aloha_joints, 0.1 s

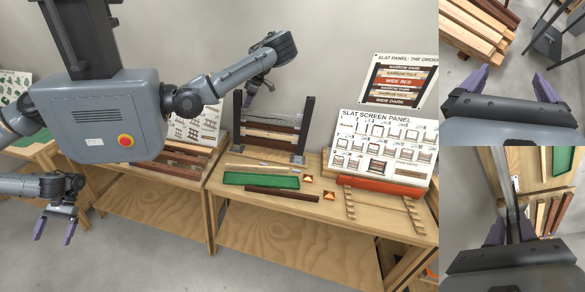R joints -12 116 -1 99 -59 36 44, 425 -508 328, 12 28 -95, -93 38 0, 34. L joints -57 55 -57 142 56 -112 18, -190 273 131, -78 22 -59, 11 97 22, 94. Torso joints 407. Base. Camera -662 -333 840, 81 -1 -58, -4 -100 -4
[-0.999, 0.964, -0.993, 2.473, 0.974, -1.950, 0.316, 1.00, -0.204, 2.016, -0.025, 1.729, -1.024, 0.627, 0.764, 0.36, 0.407, 0.000, 0.000, 0.000]

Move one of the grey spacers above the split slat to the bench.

[-0.998, 0.963, -0.993, 2.473, 0.973, -1.951, 0.317, 1.00, -0.249, 1.997, -0.008, 1.736, -0.990, 0.590, 0.778, 0.36, 0.407, 0.000, 0.000, 0.000]
